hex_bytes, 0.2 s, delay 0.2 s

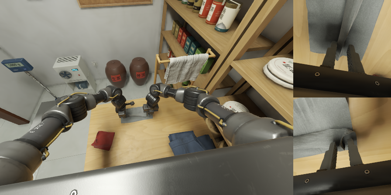R 20 791 401, -10 99 -4, 98 11 17, 23. L -180 790 388, 0 100 0, 15 0 -99, 23. Base. Head -9 54. Camera 1623, 0 81 58, 100 0 0

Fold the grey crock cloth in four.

7E97D17467D284C651CA0802811748800800800CAA800800800800800
